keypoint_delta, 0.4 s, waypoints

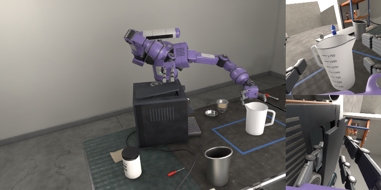R 120 595 1454, -15 40 -91, -17 -91 -37, 44. L 713 798 1467, -23 4 -97, -97 3 23, 128. Camera 987, -4 42 91, 100 10 0

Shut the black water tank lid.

R499500532501500500500500500 L500500500495500501504500499
